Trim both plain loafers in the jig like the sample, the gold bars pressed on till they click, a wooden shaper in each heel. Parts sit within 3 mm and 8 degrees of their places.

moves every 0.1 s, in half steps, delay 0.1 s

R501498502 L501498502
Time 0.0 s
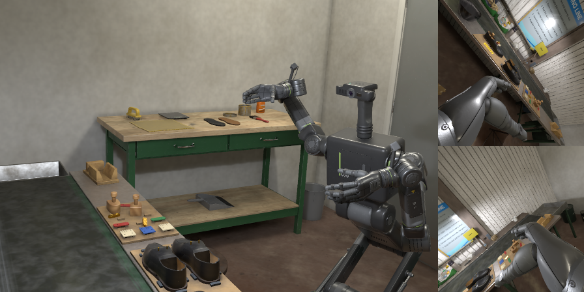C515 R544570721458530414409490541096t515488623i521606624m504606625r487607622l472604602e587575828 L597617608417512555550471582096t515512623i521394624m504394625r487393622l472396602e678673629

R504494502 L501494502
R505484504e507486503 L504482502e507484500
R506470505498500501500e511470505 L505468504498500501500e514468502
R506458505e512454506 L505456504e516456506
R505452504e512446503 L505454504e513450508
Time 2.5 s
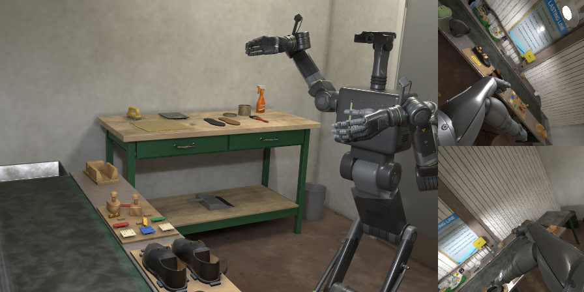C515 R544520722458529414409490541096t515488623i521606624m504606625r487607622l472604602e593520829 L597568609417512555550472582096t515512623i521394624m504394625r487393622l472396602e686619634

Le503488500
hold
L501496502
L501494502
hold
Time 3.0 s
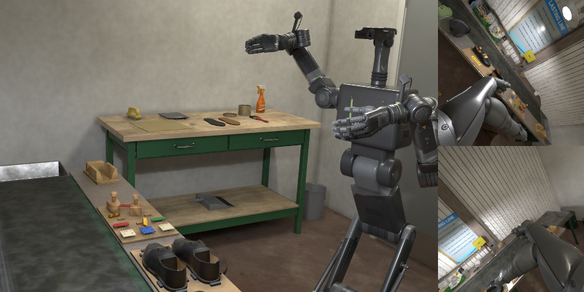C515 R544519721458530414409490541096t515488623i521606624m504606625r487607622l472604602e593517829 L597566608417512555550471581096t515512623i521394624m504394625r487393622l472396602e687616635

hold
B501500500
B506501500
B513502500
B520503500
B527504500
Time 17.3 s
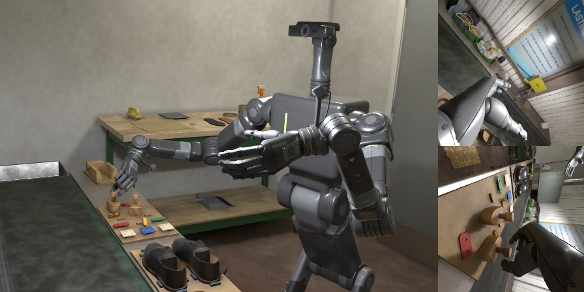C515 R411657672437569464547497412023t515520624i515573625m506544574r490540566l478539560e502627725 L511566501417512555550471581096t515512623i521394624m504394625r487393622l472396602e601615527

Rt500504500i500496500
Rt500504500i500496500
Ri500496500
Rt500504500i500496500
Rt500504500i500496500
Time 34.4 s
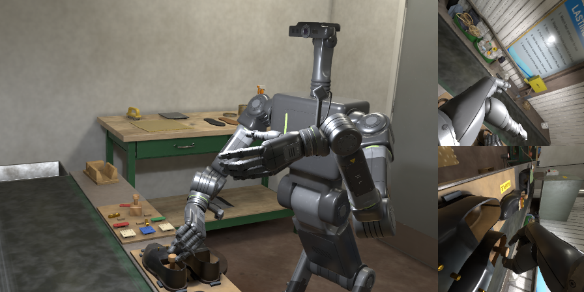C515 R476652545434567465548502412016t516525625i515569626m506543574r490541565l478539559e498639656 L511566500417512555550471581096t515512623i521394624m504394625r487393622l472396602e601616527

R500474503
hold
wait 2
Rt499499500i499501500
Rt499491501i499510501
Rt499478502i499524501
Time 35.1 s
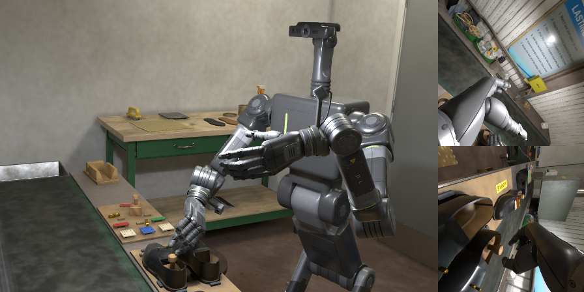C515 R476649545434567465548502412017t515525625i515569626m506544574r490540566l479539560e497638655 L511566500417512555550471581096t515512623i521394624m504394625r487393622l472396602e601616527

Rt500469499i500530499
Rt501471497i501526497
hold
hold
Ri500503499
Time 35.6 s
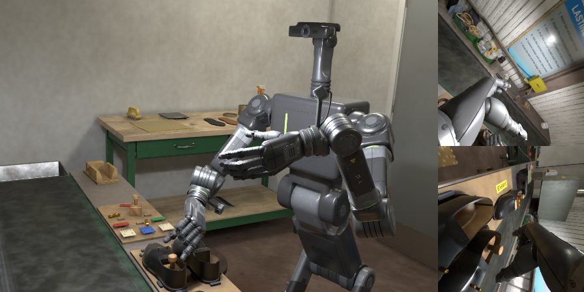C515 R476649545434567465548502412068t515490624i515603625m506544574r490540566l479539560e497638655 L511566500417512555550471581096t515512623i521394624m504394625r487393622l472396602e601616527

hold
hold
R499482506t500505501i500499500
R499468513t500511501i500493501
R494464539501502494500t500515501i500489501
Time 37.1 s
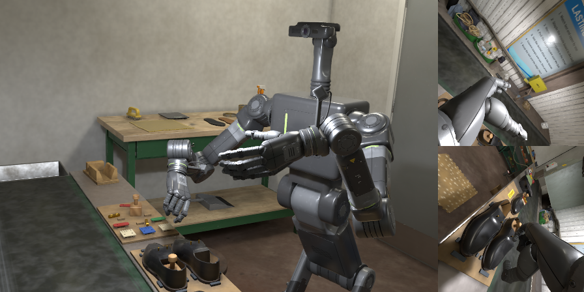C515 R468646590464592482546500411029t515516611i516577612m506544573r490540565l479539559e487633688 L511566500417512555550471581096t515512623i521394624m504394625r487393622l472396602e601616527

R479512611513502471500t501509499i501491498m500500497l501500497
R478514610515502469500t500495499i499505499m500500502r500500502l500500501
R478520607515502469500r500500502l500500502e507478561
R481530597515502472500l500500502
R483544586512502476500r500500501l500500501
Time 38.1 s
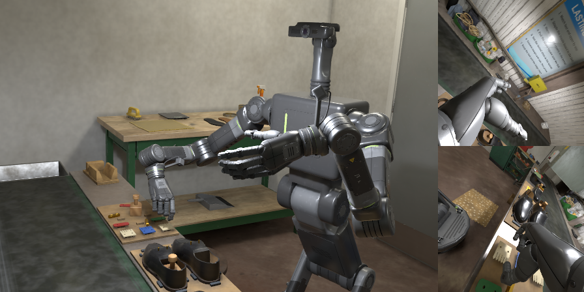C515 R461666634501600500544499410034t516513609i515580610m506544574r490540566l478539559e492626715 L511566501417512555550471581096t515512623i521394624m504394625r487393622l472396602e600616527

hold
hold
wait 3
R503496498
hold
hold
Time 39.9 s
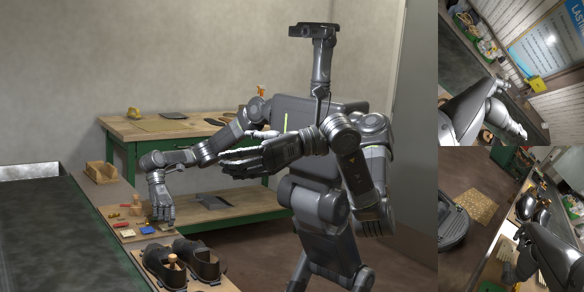C515 R462671633500600500544500410034t516513609i515580610m506544574r490540566l478539559e493628714 L511566501417512555550471581096t515512623i521394624m504394625r487393622l472396602e600616527

R503512500
hold
R501498502
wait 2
Rt501506497i501495497
R500498500
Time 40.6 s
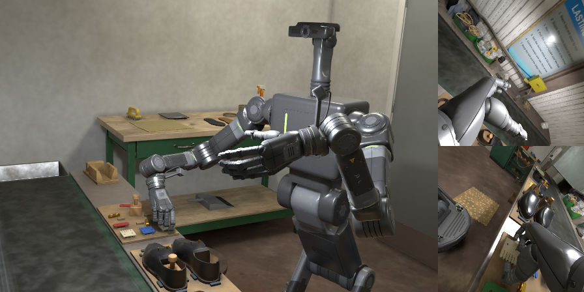C515 R462674633500600500544500410034t516513609i515580610m506544574r490540566l478539559e494629714 L511566501417512555550471581096t515512623i521394624m504394625r487393622l472396602e600616527

hold
Rt500504499i500496499
Rt500501499i500498499
Rt500504499i501495499m500500498r500501499l500500499
Rt500506499i501493498m500500497r500500497l501500497
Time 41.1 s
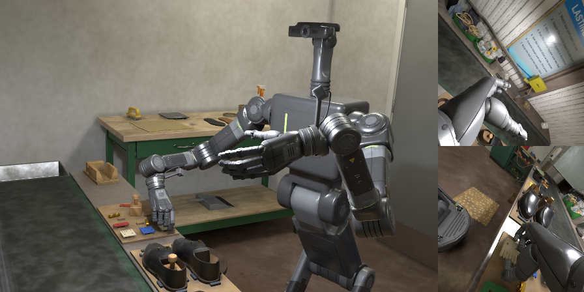C515 R461674633500600500544500410027t516518607i516576608m506544574r490540566l478539559e494629714 L511566501417512555550471581096t515512623i521394624m504394625r487393622l472396602e600616527

Rt500507499m500500497
Rm500500497r500500497
Rm500500497r500500497l501501498
Rm500500497l501501498
Rm500500497r500500497l500500498
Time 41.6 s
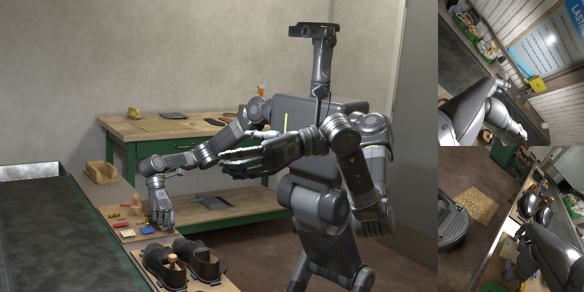C515 R461674633500600500544500410027t516518607i516576608m506544570r490540562l479539556e494629714 L511566501417512555550471581096t515512623i521394624m504394625r487393622l472396602e600616527

Rm500500497r500500497l500500498
R502496499
R502482499m500500497r499501498l500501498
R502464499
R500440490
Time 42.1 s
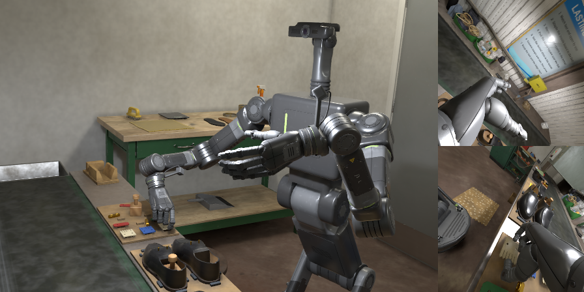C515 R461672633500600500544500410027t516518607i516576608m506544565r490540558l479540553e494629714 L511566501417512555550471581096t515512623i521394624m504394625r487393622l472396602e600616527

R500426473m500501498r500501499l500501499
R497428441
R494446413
R493464394r500501499
R494478389
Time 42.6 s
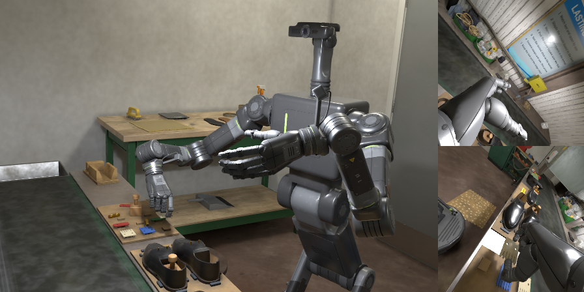C515 R460657619500600500544500410028t516518607i516576608m506545563r490541557l478541551e487627705 L511566501417512555550471581096t515512623i521394624m504394625r487393622l472396602e600616527

R494484389
R494486389
R495486390
R495486390
R494486389
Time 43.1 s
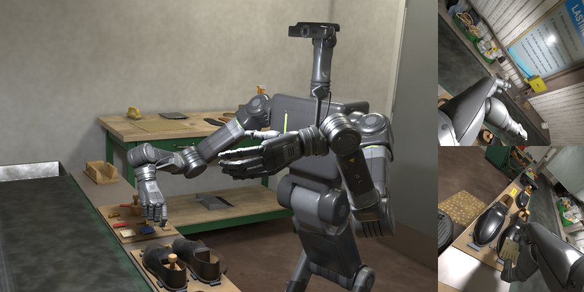C515 R458653590501600500544500410028t516518607i516576608m506545563r490542556l478541551e480626677 L511566501417512555550471581096t515512623i521394624m504394625r487393622l472396602e600616527

R492486390
R493492401
R495498415
R497508445
R497514472
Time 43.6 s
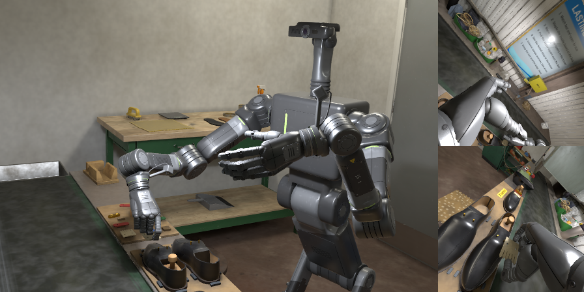C515 R456652564501600500544500410028t516518607i516576608m506545563r490542556l478541551e480619651 L511566500417512555550471581096t515512623i521394624m504394625r487393622l472396602e601616527

R498512494
hold
hold
R501498502
hold
hold
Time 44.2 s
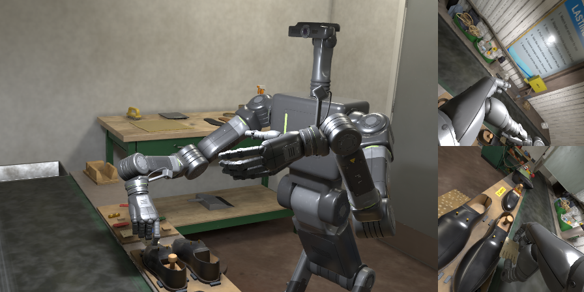C515 R456654562500600500544500410028t516518607i516576608m506545563r490542556l478541551e481618648 L511566500417512555550471581096t515512623i521394624m504394625r487393622l472396602e601616527

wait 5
R501498504
hold
R500498503
R500498503
hold
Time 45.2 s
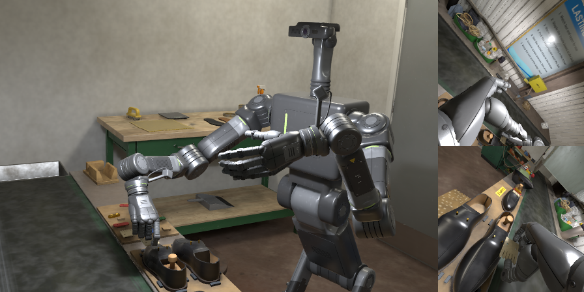C515 R456654562500600500544500410028t516518607i516576608m506545563r490542556l478541551e481618648 L511566500417512555550471581096t515512623i521394624m504394625r487393622l472396602e601616527

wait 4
R508498504
R517500507502500499500
R525502507500500497500
R525502507500500497500
R525502507
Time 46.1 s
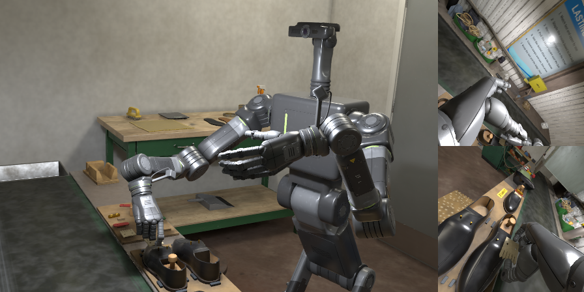C515 R459655563501600500544500410028t516518607i516576608m506545563r490542556l478541551e482619649 L511566500417512555550471581096t515512623i521394624m504394625r487393622l472396602e601616527

R523502508500500497500
R520504508
R515504507
R509510506
R505514504
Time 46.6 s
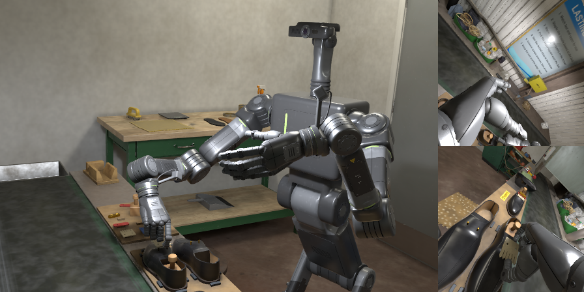C515 R464656564503600500544499410028t516518607i516576608m506545563r490542556l478541551e483623652 L511566500417512555550471581096t515512623i521394624m504394625r487393622l472396602e601616527

R501514502
R501512502
hold
hold
hold
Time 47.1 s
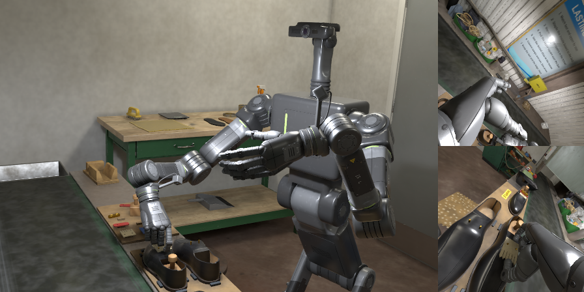C515 R465659564503600500544499410028t516518607i516576608m506545563r490542556l478541551e484624652 L511566500417512555550471581096t515512623i521394624m504394625r487393622l472396602e601616527

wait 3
R501502502t500504499i500496499
R501504502t501500500i500499500
R501504502t500499500i500501500
Rt499498500i500502500
Rt499497501i499503501
R500494503t499495504i499504504m500499505r500498503l500499503
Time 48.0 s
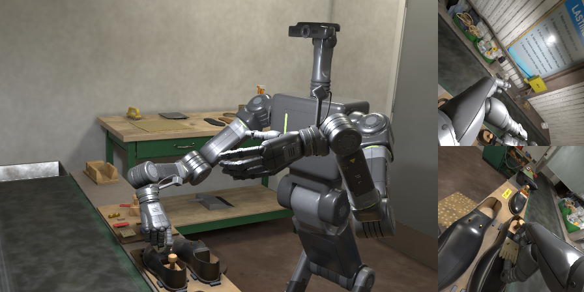C515 R465660564503600501544499410030t516517607i516577608m506545563r490542556l478541551e484624652 L511566500417512555550471581096t515512623i521394624m504394625r487393622l472396602e601616527

R500480503m500500506r500498506
R497464507m500500506r500500505l501497504
R485454528m500500506r500500503l501499504
R468456555m500499505r500500502l501499504
R453476578m500499504r500500502
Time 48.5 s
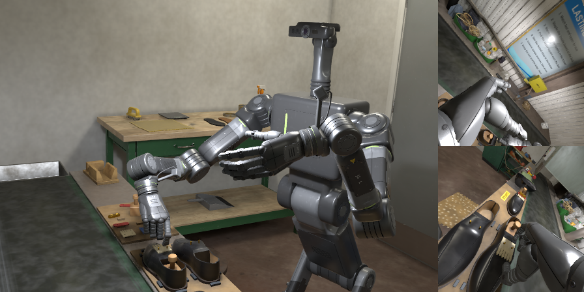C515 R462653567502600501544499410036t515512611i515581612m506544571r490541562l479539556e483623653 L511566500417512555550471581096t515512623i521394624m504394625r487393622l472396602e601616527

R445500594r500500502l500500502
R441514599500500500500r500500502l500500502
R441518599500500503500r500500502
R440520598r500500502
R440520598
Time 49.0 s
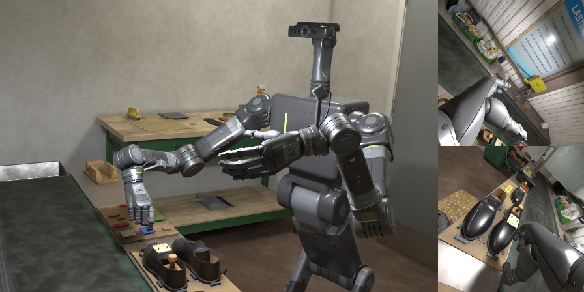C515 R448655591501600500544499410035t516512611i515581612m506543574r490540565l479539560e478623670 L511566501417512555550471581096t515512623i521394624m504394625r487393622l472396602e601616527

R442522598
R443524595
R450532585500500503500
R460538568
R479540540
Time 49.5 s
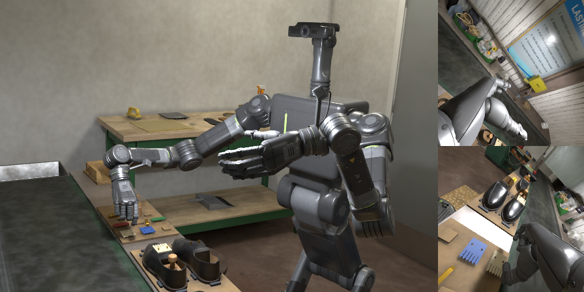C515 R433662614500600499544499410035t515512611i515581612m506543574r490540566l479539560e477621683 L511566501417512555550471581096t515512623i521394624m504394625r487393622l472396602e601616527

R493532515
R501520502
hold
hold
hold
hold
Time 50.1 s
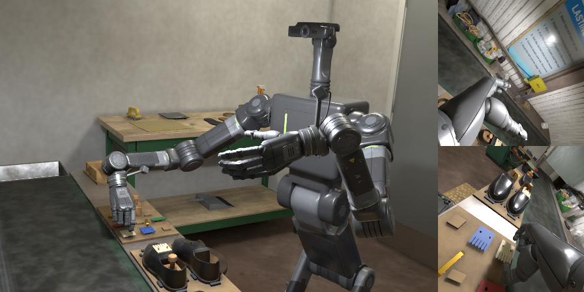C515 R431668618500600500544500410035t515512611i515581612m506543574r490540566l479539560e478622685 L511566501417512555550471581096t515512623i521394624m504394625r487393622l472396602e600616527

hold
R502498499
hold
hold
R503496500
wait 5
R503510500t500501499i500499499
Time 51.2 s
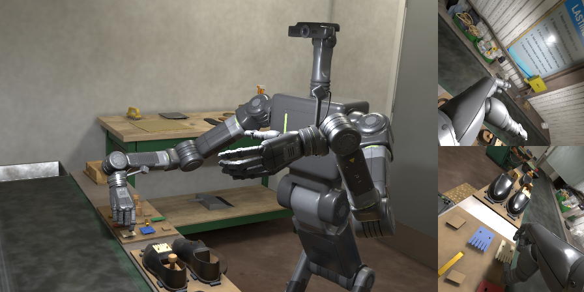C515 R431668618500600500544500410035t515512611i515581612m506543574r490540566l479539560e478622685 L511566501417512555550471581096t515512623i521394624m504394625r487393622l472396602e601616527

R503522500
R503528500
R503522500
R503512500t500500499
hold
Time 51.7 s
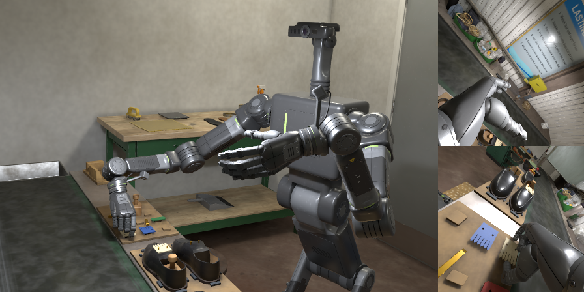C515 R431674617500600500544500410034t516513610i515580611m506543574r490540566l479539560e478624684 L511566501417512555550471581096t515512623i521394624m504394625r487393622l472396602e601616527

hold
Rt501503498i501498497
Rt501506497i501496497
Ri501496497
Rt500504499i500496499
hold
Rl500500499
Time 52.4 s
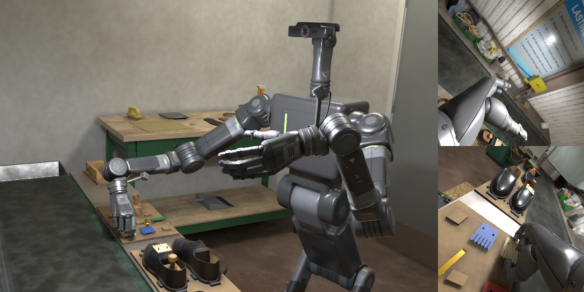C515 R431674618500600500544500410027t516518607i516576608m506543574r490540566l479539560e479624684 L511566501417512555550471581096t515512623i521394624m504394625r487393622l472396602e601616527

Rt501505499i501495499m500500498r500500497l500500498
Rt501507498i501493498m500500497l501500497
Rt500507498
Rm500500497r500500497l501501497
Rm500500497
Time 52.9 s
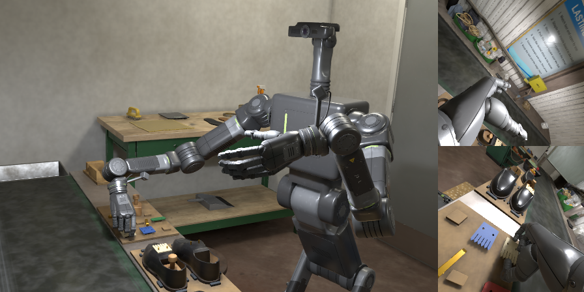C515 R431674618500600500544500410027t517518607i516576608m506543571r490540563l479539557e479624684 L511566501417512555550471581096t515512623i521394624m504394625r487393622l472396602e600616527

R502498499m500500497r500500497l500500498
Rm500500497r500500497l500500498
hold
Rm500500497r500501497l500501498
R503494500
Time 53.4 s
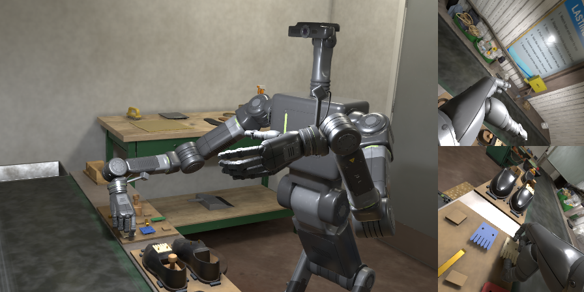C515 R431674617500600500544500410027t517518607i516576608m506543567r491540559l479540554e479624683 L511566501417512555550471581096t515512623i521394624m504394625r487393622l472396602e600616527

R503480500m500500497l500501498
R504464499m500501498r499501498
R518446484
R540436466
R562444446
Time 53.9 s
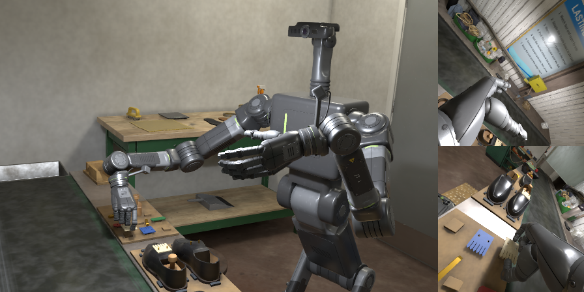C515 R433666615500600499544500410027t517518607i516576608m506544563r490542556l478541551e478623685 L510566501417512555550471581096t515512623i521394624m504394625r487393622l472396602e600616527

R577458432
R584470425
R584474422
R586476424
R586476424
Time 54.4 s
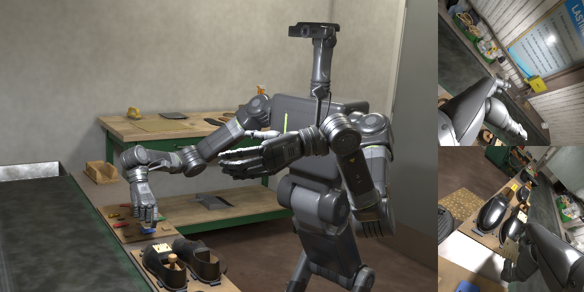C515 R453657597500600500544500410027t517518607i516576608m506544563r490542556l478541551e480626680 L511566501417512555550471581096t515512623i521394624m504394625r487393622l472396602e600616527

R586476424
R586478424
R576482431
R567490442
R547502459
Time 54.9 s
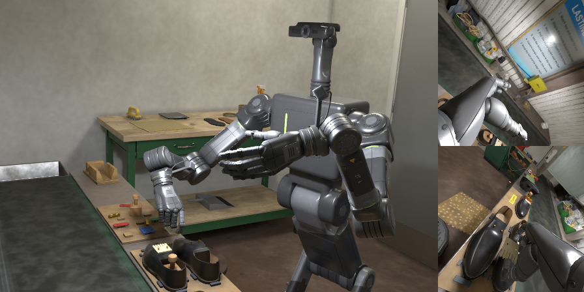C515 R474652578500600500544500410027t517518607i516576608m506544563r490542556l478541551e484629668 L511566500417512555550471581096t515512623i521394624m504394625r487393622l472396602e600616527

R526512479
R511510495
R501504502
hold
R500498503
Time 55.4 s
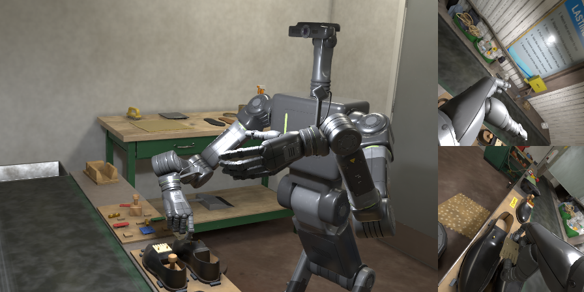C515 R479654573500600500544500410027t517518607i516576608m506544563r490542556l478541551e486631664 L511566500417512555550471581096t515512623i521394624m504394625r487393622l472396602e600616527

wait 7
R500498503
hold
R500498503
hold
hold
hold
hold
hold
R508500504
R517502507500498497500
R523502508502498496500
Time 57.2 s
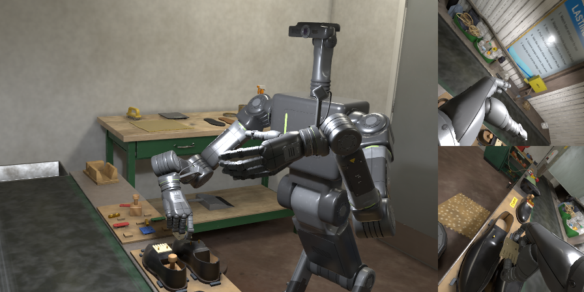C515 R479654574500600500544500410027t517518607i516576608m506544563r490542556l478541551e486631664 L511566500417512555550471581096t515512623i521394624m504394625r487393622l472396602e601616527

R526502509
R526502509500500497500
R523504508500500497500
R519504506500500497500
R516506506500498497500
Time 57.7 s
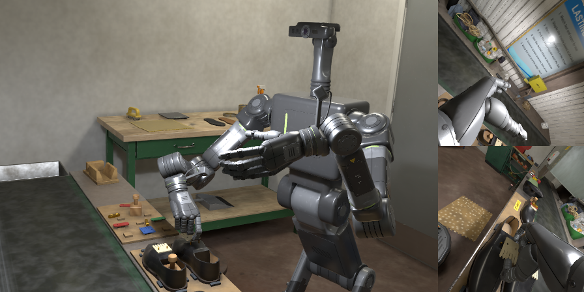C515 R485655575503600501544499410027t517518607i516576608m506544563r490542556l478541551e488633665 L511566500417512555550471581096t515512623i521394624m504394625r487393622l472396602e601616527

R511510505500498497500
R504512502
R501514502
R501512502
hold
